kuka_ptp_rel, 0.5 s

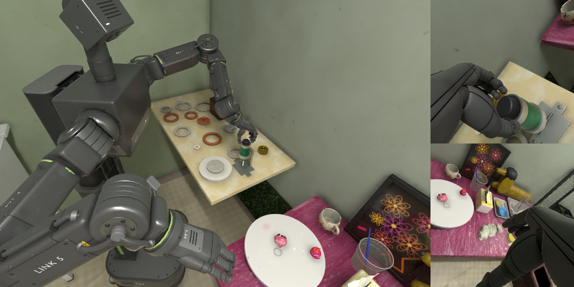R joints -60 76 87 121 87 -81 18, 384 -443 1147, 0 0 -100, 100 0 0, 81, tips 13 -10 103, 18 89 104, 3 90 105, -11 90 102, -24 88 86. L joints 106 35 -125 115 51 -68 109, 521 137 958, 0 0 -100, -97 -26 -1, 42, tips 12 -12 105, 18 -67 105, 3 -67 105, -10 -67 102, -23 -68 92. Torso joints 755. Base. Camera 411 -611 1574, -3 76 -65, 100 5 2

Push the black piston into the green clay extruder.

R: PTP_REL {A1 -0.02, A2 0.05, A3 -0.02, A4 -0.05, A5 -0.01, A6 0.02, A7 0.01}
L: PTP_REL {A1 1.23, A2 0.83, A3 1.53, A4 -5.30, A5 4.53, A6 2.32, A7 -7.29}
L: GRIP(41.9)
